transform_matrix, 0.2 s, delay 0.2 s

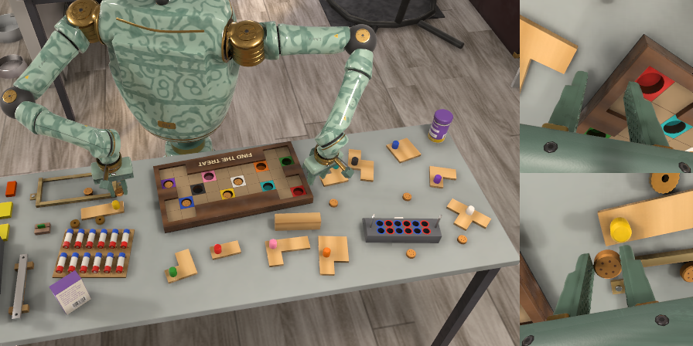R 374 -84 932, 1 0 -100, 45 -89 1, 26. L 190 490 936, -13 -14 -98, 72 -69 0, 37. Base. Camera 1260 546 2195, -63 -14 -76, -22 98 1
right matrix: 0.891 0.455 0.006 0.374 0.455 -0.891 -0.005 -0.084 0.003 0.007 -1.000 0.932; gripper: 0.026
left matrix: 0.677 0.724 -0.131 0.190 0.711 -0.690 -0.136 0.490 -0.188 -0.001 -0.982 0.936; gripper: 0.037
base: 0.000 0.000 0.000

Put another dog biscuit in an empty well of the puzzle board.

right matrix: 0.891 0.455 0.005 0.339 0.455 -0.891 0.000 0.008 0.005 0.003 -1.000 0.932; gripper: 0.025
left matrix: 0.487 0.871 -0.059 0.177 0.866 -0.490 -0.101 0.588 -0.117 -0.002 -0.993 0.937
